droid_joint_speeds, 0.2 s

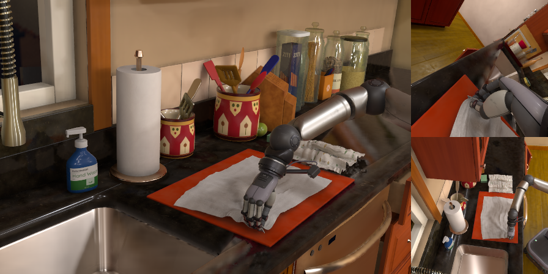R joints 117 67 51 101 -69 -39 -21, 520 -220 933, 1 0 -100, 74 68 0, 0, tips 15 34 103, 17 46 105, 4 44 105, -11 41 103. Torso joints 764. Camera 818 771 1487, -16 -93 -33, -99 15 5

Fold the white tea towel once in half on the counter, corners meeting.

[0.00, 0.00, 0.00, 0.00, 0.00, 0.00, 0.00, 1.00, 0.000, 0.000, 0.000, -0.002, -0.005, -0.002, 0.002, -0.010, -0.001, 0.000, 0.000, 0.000, 0.000]
